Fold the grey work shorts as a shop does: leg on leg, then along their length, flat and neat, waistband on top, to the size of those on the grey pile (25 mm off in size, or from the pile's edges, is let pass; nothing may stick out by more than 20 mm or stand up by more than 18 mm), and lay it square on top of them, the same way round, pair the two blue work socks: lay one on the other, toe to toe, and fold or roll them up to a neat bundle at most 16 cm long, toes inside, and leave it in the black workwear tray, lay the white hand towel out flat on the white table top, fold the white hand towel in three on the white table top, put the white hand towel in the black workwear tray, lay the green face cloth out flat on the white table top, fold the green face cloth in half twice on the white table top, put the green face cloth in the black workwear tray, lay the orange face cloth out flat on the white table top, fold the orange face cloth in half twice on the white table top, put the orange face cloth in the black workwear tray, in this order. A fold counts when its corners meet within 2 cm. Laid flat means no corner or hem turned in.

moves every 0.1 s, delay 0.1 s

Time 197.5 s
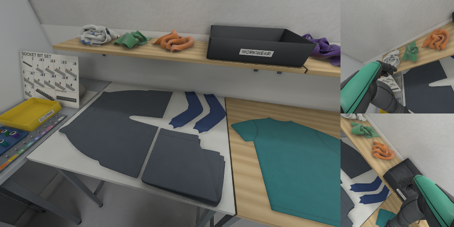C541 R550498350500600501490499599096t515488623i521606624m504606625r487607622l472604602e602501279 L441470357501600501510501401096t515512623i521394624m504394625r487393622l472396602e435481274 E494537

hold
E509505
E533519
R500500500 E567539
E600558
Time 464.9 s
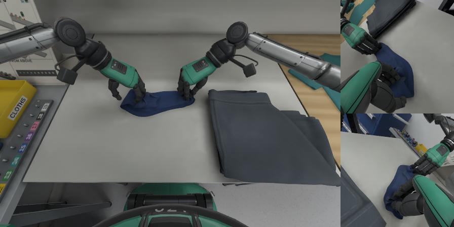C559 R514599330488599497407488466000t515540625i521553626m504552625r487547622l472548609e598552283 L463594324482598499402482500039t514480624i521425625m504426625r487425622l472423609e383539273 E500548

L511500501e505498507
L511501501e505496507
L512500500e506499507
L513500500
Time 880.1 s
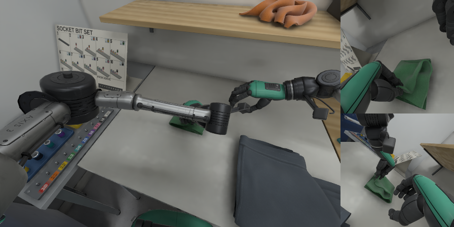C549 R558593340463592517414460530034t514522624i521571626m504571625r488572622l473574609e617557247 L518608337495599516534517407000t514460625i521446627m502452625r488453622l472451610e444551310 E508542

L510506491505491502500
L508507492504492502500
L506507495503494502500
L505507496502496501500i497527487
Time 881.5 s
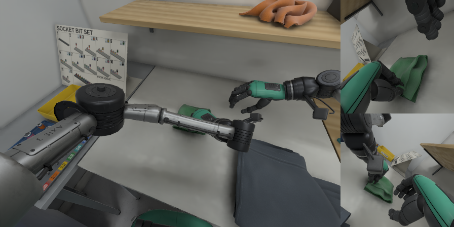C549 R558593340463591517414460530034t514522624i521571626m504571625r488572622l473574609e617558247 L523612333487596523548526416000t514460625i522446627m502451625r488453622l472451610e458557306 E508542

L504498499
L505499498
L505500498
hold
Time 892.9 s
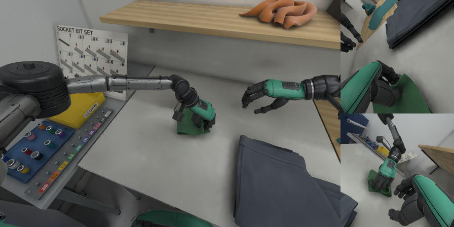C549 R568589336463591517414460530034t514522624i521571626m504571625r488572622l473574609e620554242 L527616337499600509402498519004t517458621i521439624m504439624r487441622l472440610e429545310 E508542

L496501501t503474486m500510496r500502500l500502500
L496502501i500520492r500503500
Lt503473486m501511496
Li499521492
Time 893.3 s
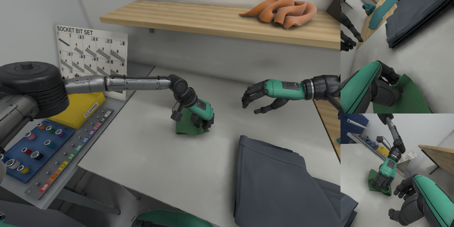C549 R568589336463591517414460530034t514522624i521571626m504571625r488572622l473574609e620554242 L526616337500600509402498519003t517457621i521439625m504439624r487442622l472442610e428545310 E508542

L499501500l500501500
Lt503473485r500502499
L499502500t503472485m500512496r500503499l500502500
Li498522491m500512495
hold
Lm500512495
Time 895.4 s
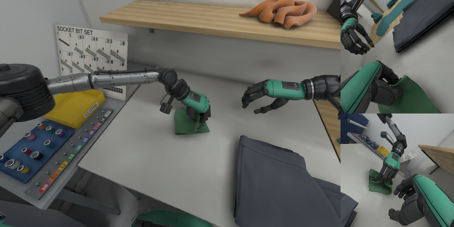C549 R568589336463591517414460530034t514522624i521571626m504571625r488572622l473574609e620554242 L522607338509599507402508520003t515457622i518439626m503440626r488446622l472445610e420545308 E508542

L500499500
hold
hold
Lt506470483
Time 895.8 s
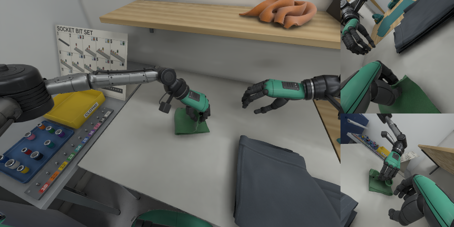C549 R568589336463591517414460530034t514522624i521571626m504571625r488572622l473574609e620554242 L522606338510599507402508519002t514457622i516439625m503441626r488447622l472446610e419545307 E508542

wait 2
L495494500499499497500
L487485500498497493500
L483480500498495491500
L482480500497495491500e474498488
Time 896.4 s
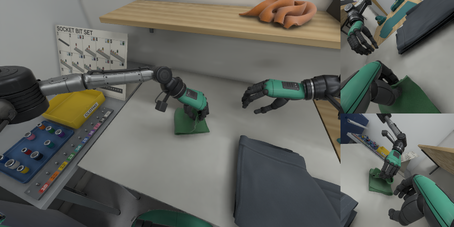C549 R568589336463591517414460530034t514522624i521571626m504571625r488572622l473574609e619554242 L519603338514599506402513517002t514457622i516439625m503441626r488447622l472446610e415545306 E508542

L481484500497496492500
L480488501498496493500
L479492500499496494500
L478493500499496494500
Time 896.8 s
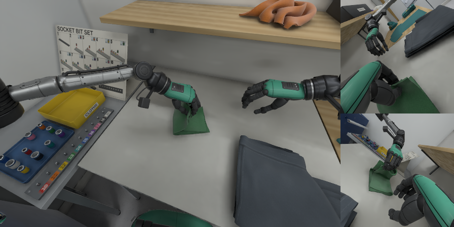C549 R568589336463591517414460530034t514522624i521571626m504571625r488572622l473574609e619554242 L512596338526596504404526510002t514457622i516439626m503441626r488447622l472446610e404546300 E508542

L478493500498495494500
L478493500498495494500
L479497499499497494500
L479503500499498494500
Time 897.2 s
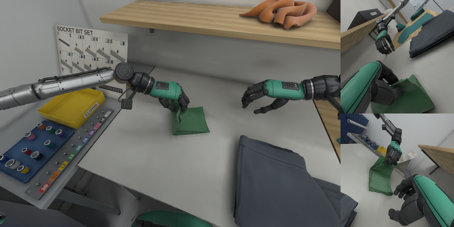C549 R568589336463591517414460530034t514522624i521571626m504571625r488572622l473574609e620554242 L502593338534594505406534503002t514457621i516439626m503440626r488447622l472446610e394547293 E508542

L479506500499498495500
L478507500499498495500e487502485
L478507500499498495500
L479506500499498495500
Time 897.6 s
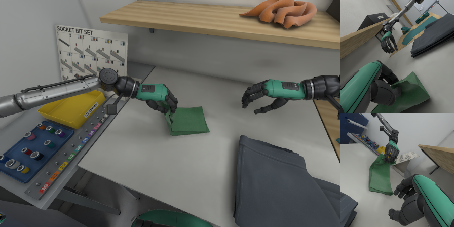C549 R568589336463591517414460530034t514522624i521571626m504571625r488572622l473574609e620554242 L493595338542591505409542500002t513457621i516439626m503440626r488447622l472446610e388549285 E508542

L481508500499498495500
L483512500499499496500
L485513499499499497500
L486513500499499498500
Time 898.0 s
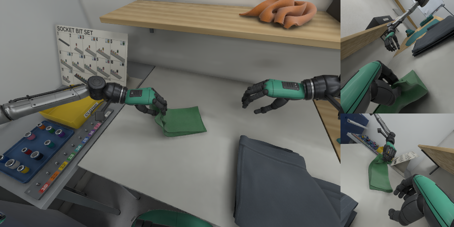C549 R568589336463591517414460530034t514522624i521571626m504571625r488572622l473574609e620554242 L485599338548588505412548497002t513456621i516438626m503440626r488447622l472446610e384551279 E508542

L486513500499499498500
L486513499500499497500
L487514499500500497500
L489514499499500499500
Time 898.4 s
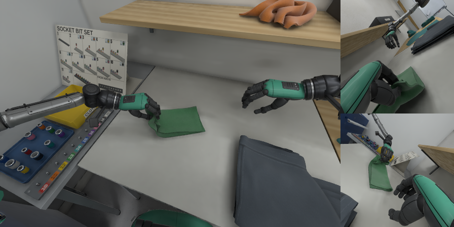C549 R568589336463591517414460530034t514522624i521571626m504571625r488572622l473574609e620554242 L479604338551586505414552495002t513456621i516438626m503440626r488447622l472446610e382553276 E508542

L491514500
L491514499499500499500
L494510499499500499500
L498504500
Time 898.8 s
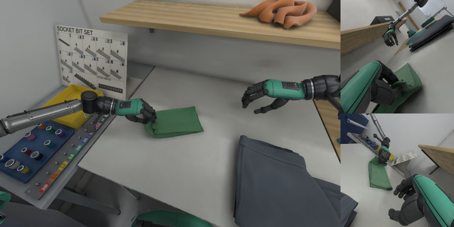C549 R568589336463591517414460530034t514522624i521571626m504571625r488572622l473574609e620554242 L474610337553585504415553495002t513456621i516438626m503440626r488447622l472446610e382555274 E508542

hold
L500500500
hold
L499503499
L499507499
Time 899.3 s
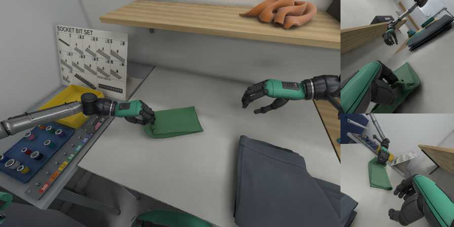C549 R568589336463591517414460530034t514522624i521571626m504571625r488572622l473574609e620554242 L474612338553585503415553495002t513456621i516438626m503440626r488447622l472446610e382555274 E508542

L499506499t506476488i504522492m502511495r500500499l500499500
L500501500t503490497i504514496m502507497r500497499l500496500
L499499500t501510502i503500499m501498498r500490500l500491500
L498499499t499509503i501502499m500501499r500495500l500495500
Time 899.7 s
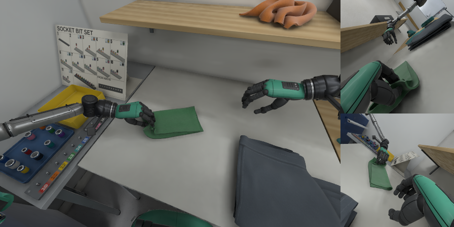C549 R568589336463591517414460530034t514522624i521571626m504571625r488572622l473574609e620554242 L473614337553585503415553495003t516457622i520438626m504439627r487446622l472445610e382556274 E508542

L497499499t499514503i501498499m500497499r500492500l500494500
L497499500t500510502i501498500m500498500r500498500
L494500500t500513500i500494499m500494499r500493500l501492500
L490501499t500501500i500499500m500500499r500499500l500498500
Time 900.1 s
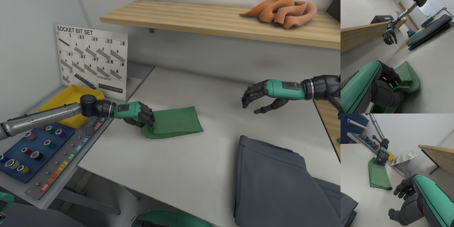C549 R568589336463591517414460530034t514522624i521571626m504571625r488572622l473574609e620554242 L472613337553585503415553495018t515470625i521437625m504437626r487437622l472437610e382556274 E508542

L487502499t500502499i500496500m500496500r500495500l500494500
L486501499t500500499i500496501m500496501r500496500l500495500
L486500498500500501500
L486498498500500502500t500502500
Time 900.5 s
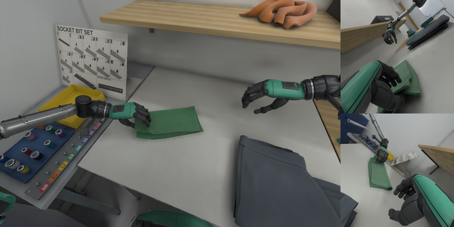C549 R568589336463591517414460530034t514522624i521571626m504571625r488572622l473574609e620554242 L467614337553585503415553495026t515474624i521433625m504433625r487432622l472431610e381555272 E508542

L487497498500500503500m500499500
L488496498499500504500
L491491497499500507500t500501500i500499499m500499499r500499500l500499500
L496484496499500510500
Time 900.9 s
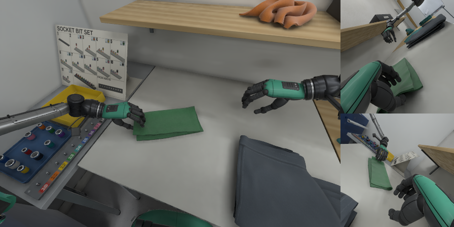C549 R568589336463591517414460530034t514522624i521571626m504571625r488572622l473574609e620554242 L461613336549587503413549494030t515476624i521431626m504431626r487430622l472428610e378552270 E508542

L499478497499500512500t500501500i500498500m500498500r500498500l500498500
L500477496499501513500
L500484497500500509500
hold
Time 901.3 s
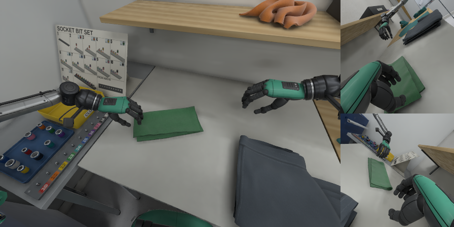C549 R568589336463591517414460530034t514522624i521571626m504571625r488572622l473574609e620554242 L460605334534594502406534494033t515477624i521429625m504429625r487429622l472427610e376546268 E508542

hold
L500505499500499504500
L501510498501498509500i500501500m500501500r500501500l500501500
L501511498501497510500
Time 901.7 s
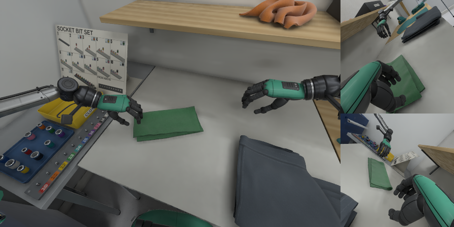C549 R568589336463592517414460530034t514522624i521571626m504571625r488572622l473574609e620554242 L459605334528596502404529493033t515477624i521429626m504429625r487428622l472426610e376545268 E508542

L501511498501496510500
L501511498501497509500
L501510499501498506500
L500510499500498505500
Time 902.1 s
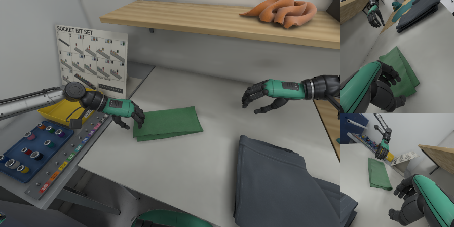C549 R568589336463591517414460530034t514522624i521571626m504571625r488572622l473574609e620554242 L459610333514599505402514488032t515477624i521430626m504430625r487429622l472427610e377545269 E508542

L500509499500497505500
L501505499
hold
hold
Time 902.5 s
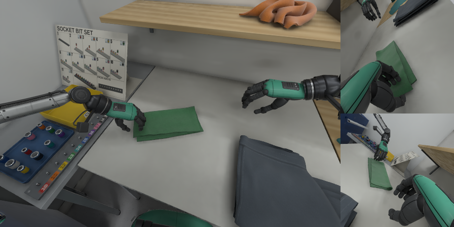C549 R568589336463591517414460530034t514522624i521571626m504571625r488572622l473574609e620554242 L459613333508600505401508485032t515477624i521430626m504430625r487429622l472427610e377546270 E508542

hold
L500502500
L501505501
L501506501
L501505500
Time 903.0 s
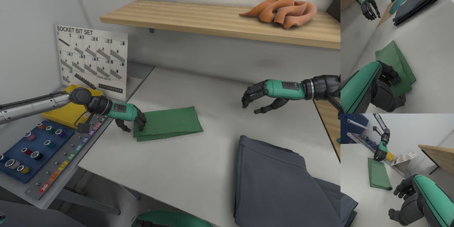C549 R568589336463591517414460530034t514522624i521571626m504571625r488572622l473574609e620554242 L459615333508600505401508485032t515477624i521430626m504430625r487429622l472427610e377546270 E508542

L500503500
L500501500
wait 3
L500501500
L500502500
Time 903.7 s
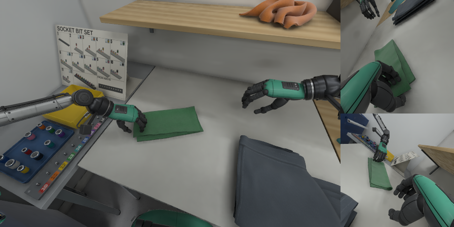C549 R568589336463591517414460530034t514522624i521571626m504571625r488572622l473574609e620554242 L460616333508600505401508485032t515477624i521430626m504430625r487429622l472427610e378547271 E508542

L500502500
L500502500
L500502500i499500500
hold
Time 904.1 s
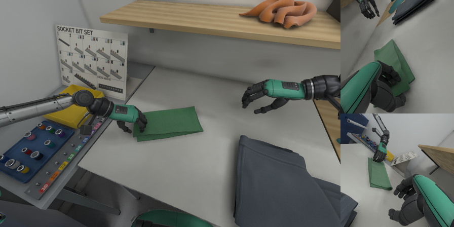C549 R568589336463591517414460530034t514522624i521571626m504571625r488572622l473574609e620554242 L460617333508600505401508485032t515477624i521430626m504430625r487429622l472427610e378547271 E508542

hold
L500501500t501499500i500501500r500504500l500504500
L501502500t501493499i500504499m500502500r500506500l500506500
L502502500t500498500i500502500r500503500l500501500
L502502500t500496500i500504500m500504500r500502500l500502500
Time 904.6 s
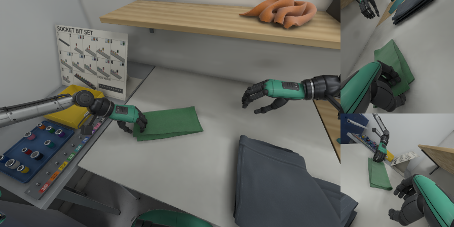C549 R568589336463591517414460530034t514522624i521571626m504571625r488572622l473574609e620554242 L460617333508600505401509485027t515474624i521432625m504432625r487433622l472431610e378547271 E508542

L502501500i500504500m500504500r500503500l500503500
L502502500t500497500i500504500m500504500
L502502500t500497500i500504500m500504500r500505500l500505499
L501502500t500496500i500504500m500504500
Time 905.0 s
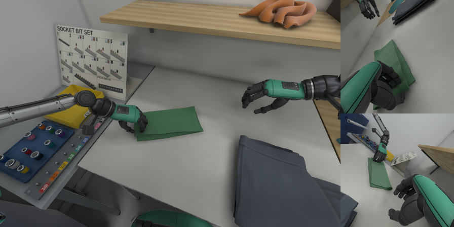C549 R568589336463591517414460530034t514522624i521571626m504571625r488572622l473574609e619554242 L461617334508600506401509485021t515472624i521436625m504436625r487436622l472434610e378548272 E508542

L501502500i500504500m500504500r500505500l500505500
L501503500t500497500i500504500m500504500
L501503500t500496500i500504500m500504500r500506499l500505500
L501502500i500504500m500504500r500506499l500506500
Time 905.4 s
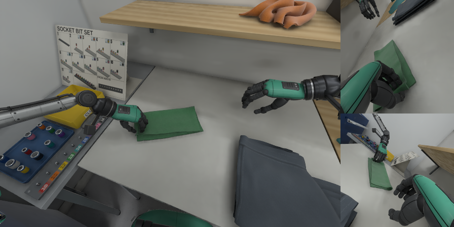C549 R568589336463591517414460530034t514522624i521571626m504571625r488572622l473574609e619554242 L462617334508600506401509485013t515469624i521440625m504440625r487442622l472439609e379548272 E508542

Lt500495500i500505500m500504500r500506500l500506500
L500503500t499495500i500505500m500504500r500505500l501505500
L500503500t499494500i500506500m500505500r500505500l501506500
Lt499494500i500506500m500505500r500505500l500506500
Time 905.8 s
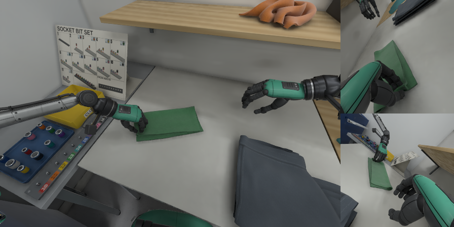C549 R568589336463591517414460530034t514522624i521571626m504571625r488572622l473574609e619554242 L463617334508600506402509485007t516466625i521444626m504444625r487449622l472446609e379548273 E508542

Lt499493499i500507499m500506500
Lt499497499i500503499m500506499
L499503500m501507499
Lt500483495i499510497m501504498
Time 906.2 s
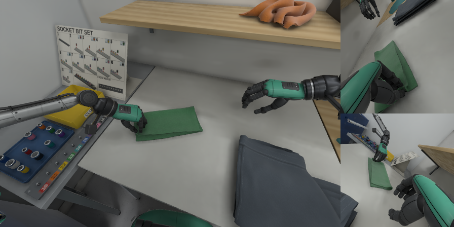C549 R568589336463591517414460530034t514522624i521571626m504571625r488572622l473574609e619554242 L463617334508600506401509485004t516466626i521447626m503447626r487452622l472451609e379548273 E508542

Lt502469487i499518493m501508495
L498503499t504457478i498525489m501511493
Lt504457477i497524488
hold
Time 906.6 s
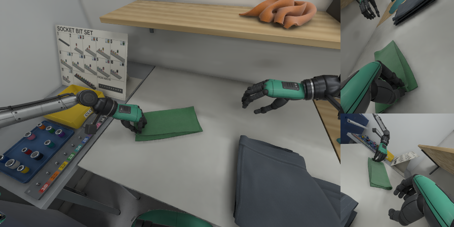C549 R568589336463591517414460530034t514522624i521571626m504571625r488572622l473574609e620554242 L463617334508600506401509485000t517463625i523449626m504449625r487453622l472452609e379548273 E508542

Lm501511494
Li497525488
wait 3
Lt505458477
hold
hold
L501494500
L501489499
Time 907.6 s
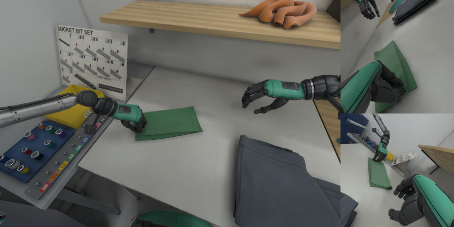C549 R568589336463591517414460530034t514522624i521571626m504571625r488572622l473574609e620554242 L463617334508600506401509485000t516462625i522448626m503448625r487453622l472452609e379548273 E508542

L502486499
L502485499
L501490499
L500496499
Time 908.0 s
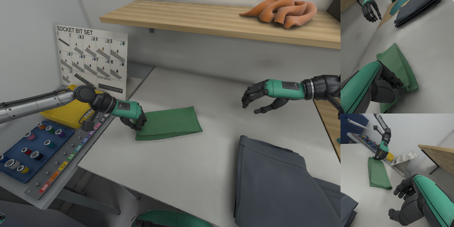C549 R568589336463591517414460530034t514522624i521571626m504571625r488572622l473574609e620554242 L463611333508600505401508485000t516462625i522447626m504449625r487453622l472452609e378546272 E508542

hold
hold
L499505501
L499509501
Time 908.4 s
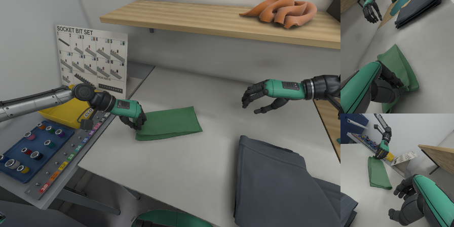C549 R568589336463591517414460530034t514522624i521571626m504571625r488572622l473574609e620554242 L463610333508600505401508485000t516462625i522447626m504449625r487453622l472452609e378546272 E508542

L499511501
L498510501t505459478
L496506500t503468485i497518492m501507496r500498500l500497500
L495501499t501484494i499508496m501503498r500496500l499495500
